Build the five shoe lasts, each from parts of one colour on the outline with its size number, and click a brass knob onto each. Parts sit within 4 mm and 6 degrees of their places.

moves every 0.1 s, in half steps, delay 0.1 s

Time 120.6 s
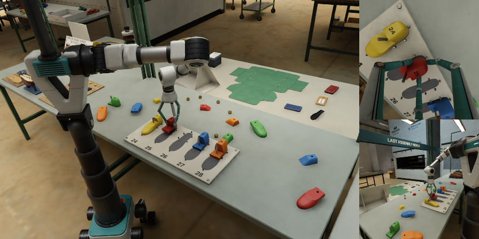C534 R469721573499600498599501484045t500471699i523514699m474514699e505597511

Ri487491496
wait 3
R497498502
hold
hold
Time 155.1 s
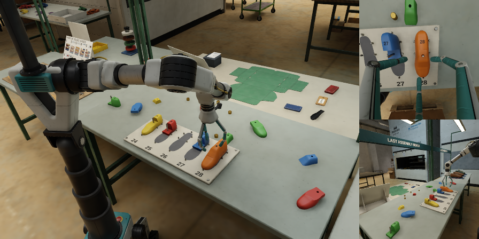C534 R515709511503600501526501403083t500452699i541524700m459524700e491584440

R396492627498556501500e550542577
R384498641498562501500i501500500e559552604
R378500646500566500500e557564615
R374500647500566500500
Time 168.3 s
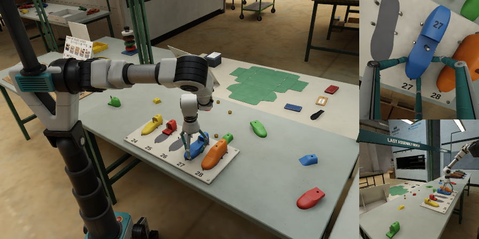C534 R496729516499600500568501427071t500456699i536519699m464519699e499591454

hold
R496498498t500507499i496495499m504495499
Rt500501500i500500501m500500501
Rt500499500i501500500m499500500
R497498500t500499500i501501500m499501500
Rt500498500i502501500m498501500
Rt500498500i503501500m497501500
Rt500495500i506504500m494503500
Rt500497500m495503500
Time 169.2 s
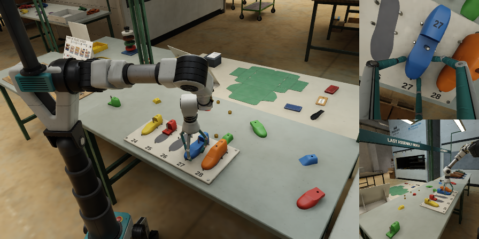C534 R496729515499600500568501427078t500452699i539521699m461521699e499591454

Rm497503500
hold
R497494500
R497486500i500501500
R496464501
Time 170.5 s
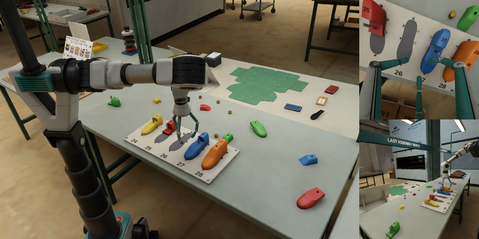C534 R482710530499600501562501421062t500462699i532518699m468519699e501593458

R373496640500526500500m499501500
R372498641500526500500t500499500
R370498639500526500500
R370498639500526500500
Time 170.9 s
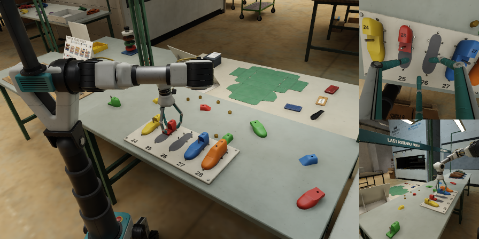C534 R462710553499600500550500413064t500462700i533519700m467519699e507609486

R371498637500526500500e473574686
R371496637500526500500
R371496637502524499500
R372496638502524499500
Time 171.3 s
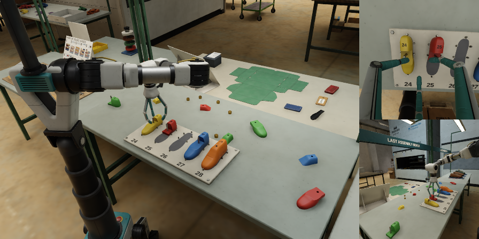C534 R442710576499600500536500407064t500461699i533519700m467519699e501621518

R371496637502524499500
R371498637502526499500
R371498637502524499500
R372498638502524499500
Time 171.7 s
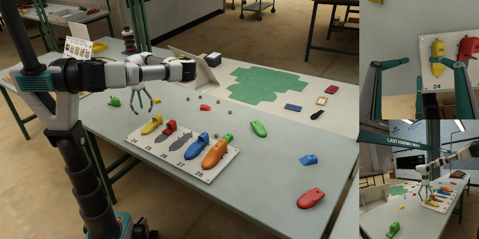C534 R421710600500600499523499403064t500461699i533519700m467519699e485628545

R374496637503524500500
R372496635503526500500e368508613
R372496635503526500500
R372496635503526500500
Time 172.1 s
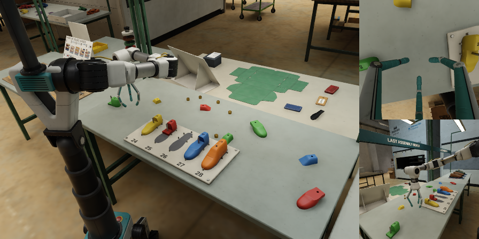C534 R401710623500600499509499400064t500461699i533519700m467519699e463631566

R374498634503524500500
R382498628503522500500
R395502613502520499500
R418506587502516499500
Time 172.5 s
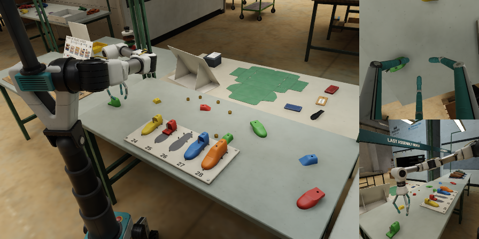C534 R380710645500600499495499400064t500461699i533519700m467519699e435629579

R444512559504512499500
R470516533
R488512514
R495508504
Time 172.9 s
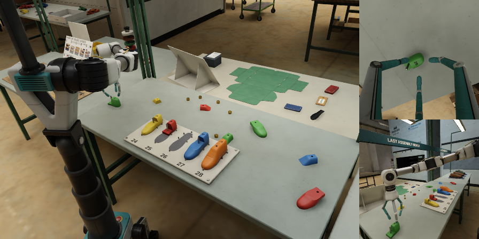C534 R371712655500600499488499401064t500461699i533519700m467519699e421628582

hold
R499500498500500500500
hold
hold
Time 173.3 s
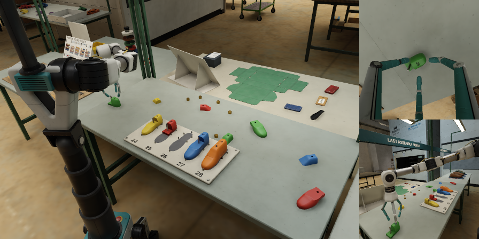C534 R371713656500600500488500401064t500461699i533519700m467519699e421628582

hold
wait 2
R496498495
R498498494
hold
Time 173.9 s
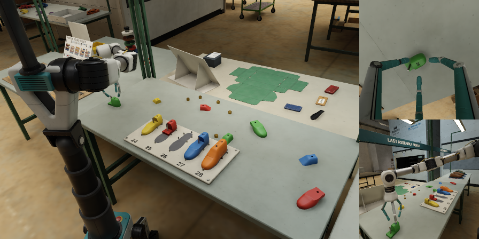C534 R371713656500600500488500401064t500461699i533519700m467519699e421629582

hold
hold
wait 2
R498502497
R498510497
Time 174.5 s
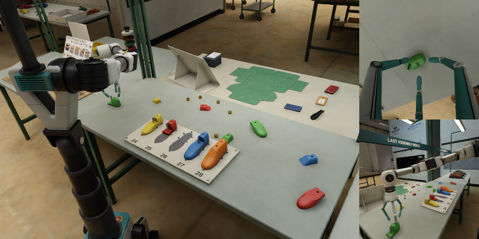C534 R371713655500600500488500401064t500461699i533519700m467519699e421629582

R498522497
R499534498
R499544498
R499552498
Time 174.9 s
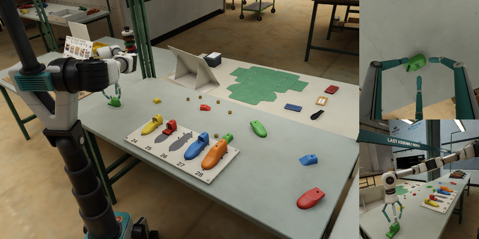C534 R371719655500600500488500401064t500461699i533519700m467519699e420631581

R498554497
R498548497
R499536498
R498524497
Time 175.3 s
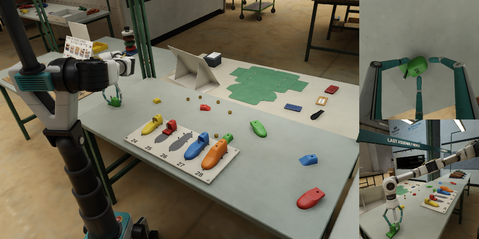C534 R371727655500600500488500401064t500461699i533519700m467519699e417634580

R498512497t500503500i497498500m502499500
R498504497t500508500i492496500m507496500
Rt500512500i489494500m510494500
Rt500512500i489494500m510494500
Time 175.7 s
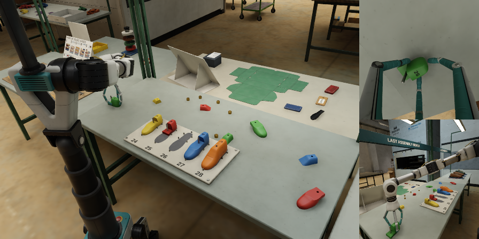C534 R371729655500600500488500401050t500468700i527516700m472516699e416635580

Rt500501500i498499500m501499500
Rt500505498i492495497m507495498
Rt500511496i486491494m514491495
Rt500515496i482489494m518489494
hold
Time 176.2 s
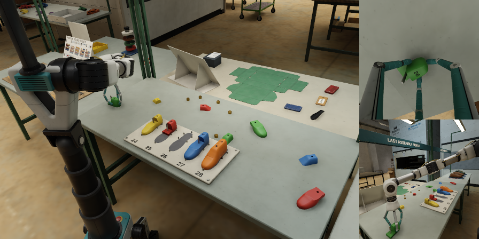C534 R371729655500600500488500401046t500470699i524514699m474516699e416635580

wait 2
R499490498
R502478496500498500500
R510448487500494500500
R525420473500490500500
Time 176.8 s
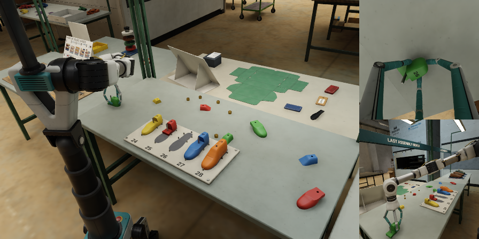C534 R372726655500600500489500401046t500470699i524514699m474516699e418634580

R554398452500480500500
R581394429500470500500
R608414408500460500500i484491495m516488495
R625442390500454500500
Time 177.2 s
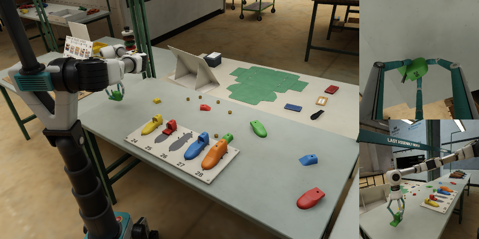C534 R383711646500600501504501400046t500470699i524514699m474516699e441629577

R636468381498450501500
R639486379497448500500
R640494378497448500500
R639498379497448500500
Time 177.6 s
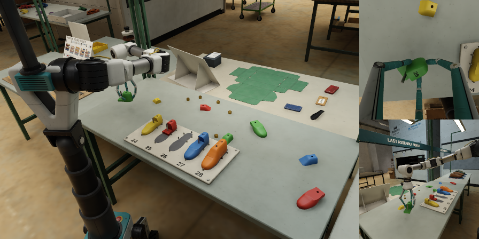C534 R406707627500600501532501405046t500470699i524514699m474515699e469627562

R639498379497448500500
R637498380497448500500
R637496380498448501500
R637496380498448501500
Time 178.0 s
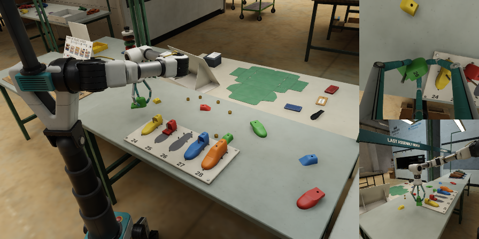C534 R429707607499600501559501419046t500470699i524514699m474515699e489624541

R637496380497448500500
R637496380497448500500
R638496382497448500500
R638496382498448501500
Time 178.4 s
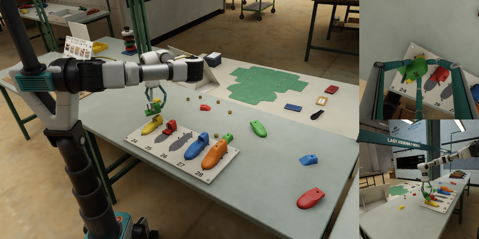C534 R453707588499600500580501440046t500470699i524514699m474515699e502618515

R637496380498448501500
R637496383500448500500
R628502387499450498500
R618510398499454498500i485490496m517488495
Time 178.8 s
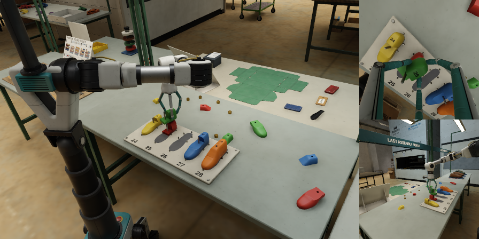C534 R476707568498600499594501465046t500470699i524514699m474515699e507609489

R596526418497464500500
R572544439497472500500
R542556462
R520558480
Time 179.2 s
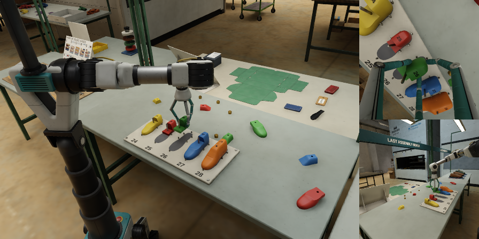C534 R489714557499600498598501482046t500470699i524514699m474515699e506604478

R505546491500496500500
R500528497
R498512497
hold
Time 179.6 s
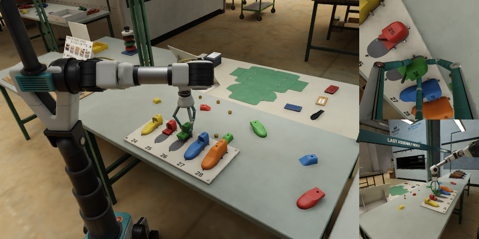C534 R490720556498600498599501484046t500470699i524514699m474515699e506606480

R498498497
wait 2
R496496498502500499500
R495496497
R495500497
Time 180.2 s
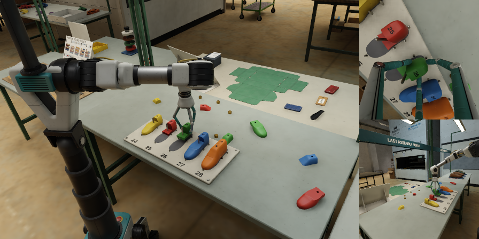C534 R490721555499600498599501484046t500470699i524514699m474515699e506606479

R495504497502500499500
R496508498m516487495
R496510498
R496510498
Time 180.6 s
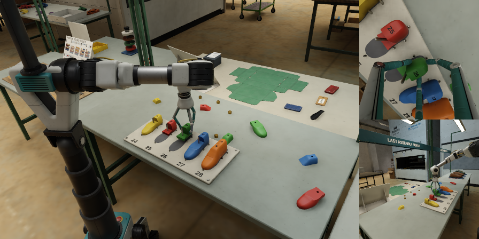C534 R490722555499600499599500484046t500470699i524514699m473515699e506606480

R497510500
R497510500
R499512498
R498510497
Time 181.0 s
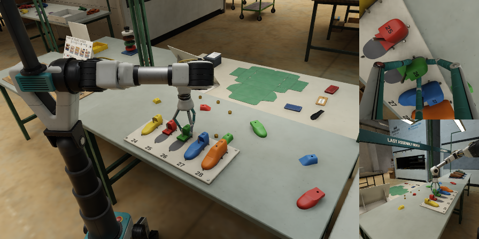C534 R490724555499600499599500484046t500470699i524514699m473515699e506607481

R498508497
R496506498
R496506498
R499496498
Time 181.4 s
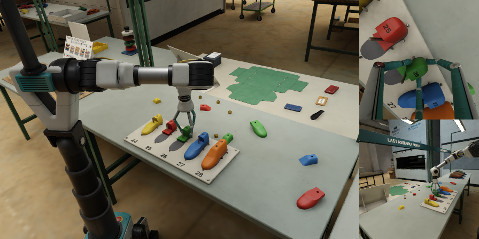C534 R490726555499600499599500484046t500470699i524514699m473515699e506607481

Ri487490496m517488494
R499496498
hold
hold
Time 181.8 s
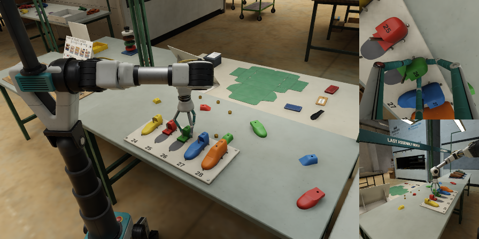C534 R490726555499600499599501484046t500470699i524514699m474515699e506607481

hold
Rt500508498i492495498m510493497
Rt500501500i499500500m501499500
Rt500499500i501500500m499500500
Rt500499500i501500500m499501500
Rt500498500i502501500m499501500
Rt500498500i502501500m498501500
Rt500498500i502501500
Ri504502500
R496494498i503502500
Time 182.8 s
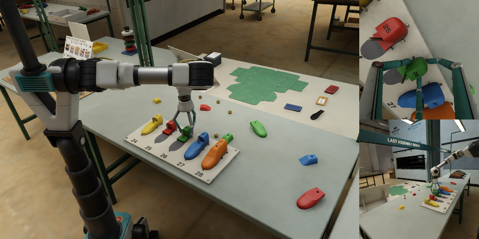C534 R490726555499600499599500484055t500466699i528516699m470517699e506607481

R496488498
R496470498
R499440498t500499500
R504410502500502500500t500495500i505503500m495503500
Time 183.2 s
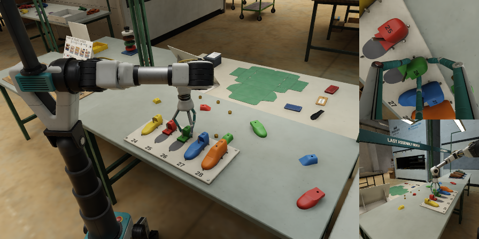C534 R490722555499600499599500484056t500465699i530517699m470517699e506606479

R517388509500506500500t500489500i509506500m490506500
R538388523500512500500t500487500i511507500m489507500
R564406536500520500500
R580434547500524497500i504502500
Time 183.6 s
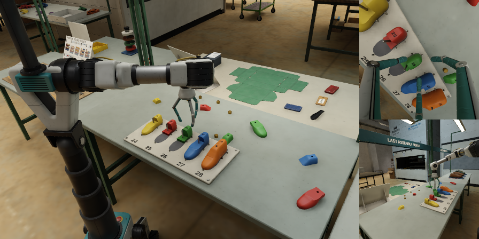C534 R496705559499600500598500479083t500452699i541524699m459524699e506602475

R581464546500524497500
R565482538502520499500
R541492524
R521496511
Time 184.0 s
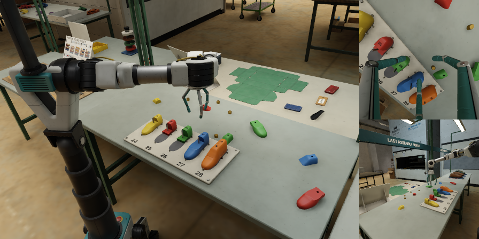C534 R508700565500600500594500467084t500451699i542524699m458524699e506603479

hold
hold
hold
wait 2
B499495500
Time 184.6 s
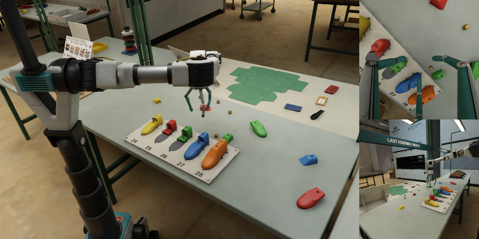C534 R509700566500600500594500467084t500451699i542524699m458524699e506604480

B496485500
R500498497 B492473499
B489463499
B487454499
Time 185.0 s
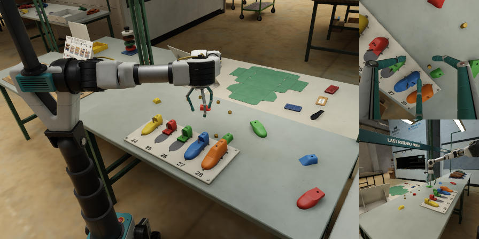C534 R515700563501600500594499466084t500451699i542524699m458524699e516604475

B486448499
B485446499
B485447499
B485450499
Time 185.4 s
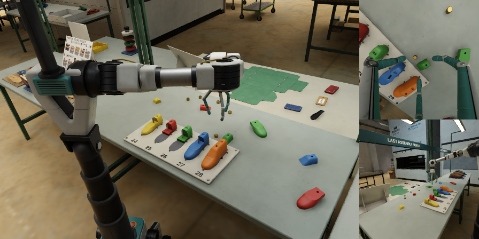C534 R538701552500600500594500466084t500451699i542524699m458524699e537604465

B487455499
B489462499
B492471499
B494481500
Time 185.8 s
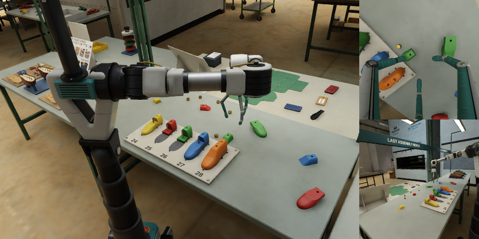C534 R556701543500600500594500466084t500451699i542524699m458524699e553604457

hold
hold
hold
hold
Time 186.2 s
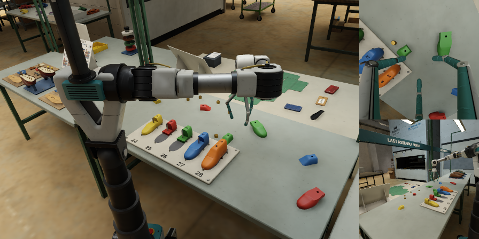C534 R558700542500600500594500466084t500451699i542524699m458524699e555604456

hold
hold
hold
hold
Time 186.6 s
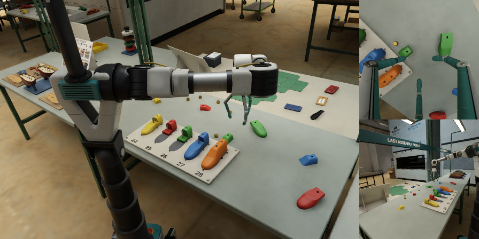C534 R558700542500600500594500466084t500451699i542524699m458524699e555604456

hold
hold
hold
R503496500500502500500
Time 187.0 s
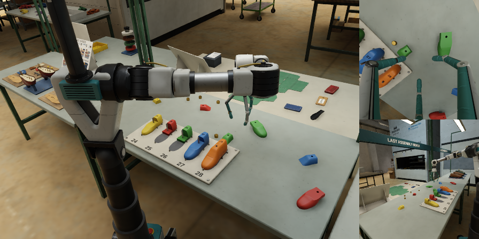C534 R558700542500600500594500466084t500451699i542524699m458524699e555604456

R511498504500504500500
R531506514500510500500
R553516525500518500500
R580536537500528500500
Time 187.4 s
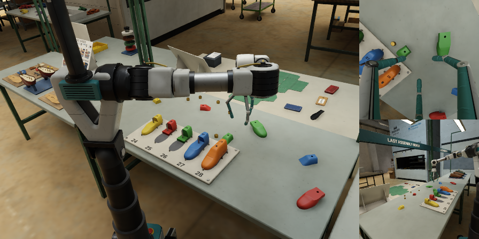C534 R561701544500600500593500463084t500451699i542524699m458524699e555605458

R597556546500534500500
R601574548502534499500
R592584543500530497500
R568578528500522497500
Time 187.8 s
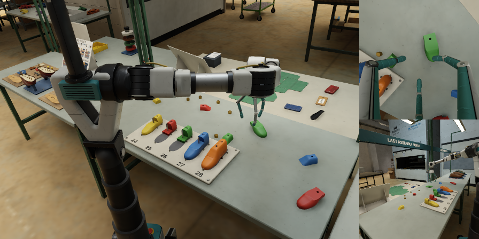C534 R577711551499600500585501447084t500451699i542524699m458524699e555612470

R542566518500514497500
R521544507
R507524502
R500508500
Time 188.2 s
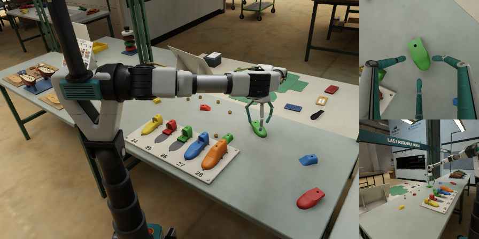C534 R585722554499600499580500440084t500451699i542524699m458524699e554617476

hold
hold
hold
hold
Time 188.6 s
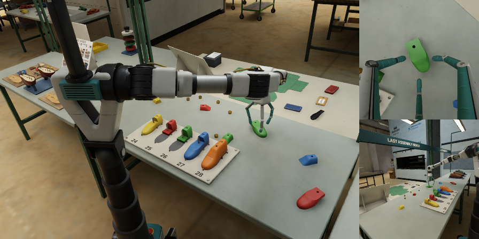C534 R585723555500600500580500440084t500451699i542524699m458524699e554618476

R498500497
R498506497
R498520497500502500500
R499532498
R499540498
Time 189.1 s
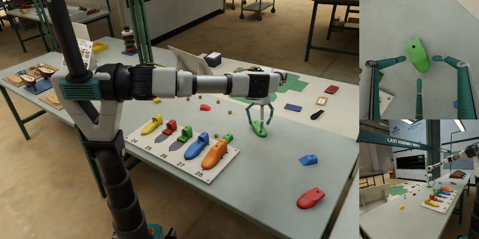C534 R585725554500600500580500440084t500451699i542524699m458524699e554619477

R499542498
R496534498
R496522498502500499500t500503500i498498500m502498500
Rt500509500i493496500m507496500
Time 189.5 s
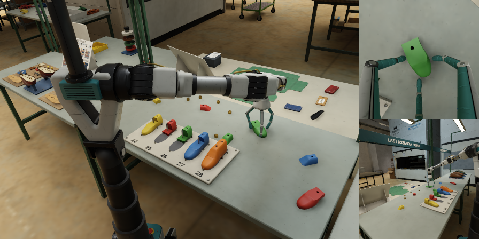C534 R585732554500600499579500439084t500451699i542524699m458524699e553622479

Rt500512500i490494500m510494500
Rt500512500i490494500m510494500
Rt500501500i497498500m502499500
Rt500504499i490494498m508496499
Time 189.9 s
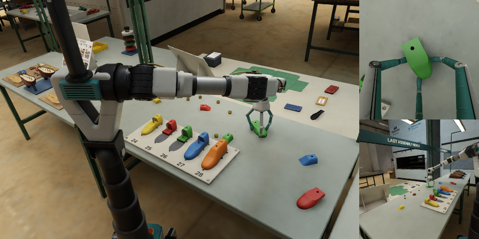C534 R585732554500600500579500439070t500460700i537521700m464520700e553622479

Rt500509498i484490496m514493497
Rt500512498i483490496m516493497
Rm515494497
hold
Rt500510498
R496488498m515495497
R493476498
R479446496500504500500
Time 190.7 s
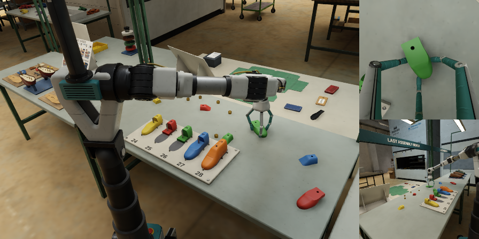C534 R585732554500600500580500439067t500462699i536521699m466519699e553621478

R458416492500510500500
R421392486500518500500
R387388479500528500500
R352410473500534500500
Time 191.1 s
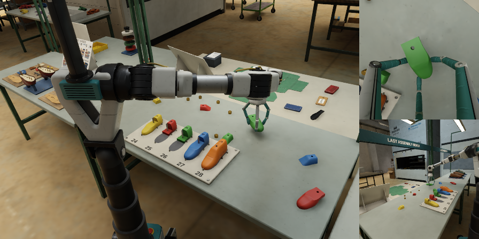C534 R575717553501600500574500433067t500462699i536521699m466519699e555614470

R330438471500540500500i484489497m515496498
R317468470498544501500
R313484469500546503500
R310494468500546503500
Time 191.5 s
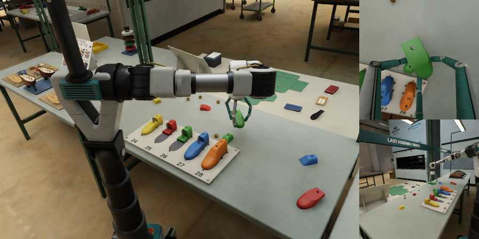C534 R547710549501600500556500417067t500462699i538520700m468520699e555609464

R312496467500546503500i482491497
R310496468498546501500
R313496469498546501500e497524548
R311496470500546500500
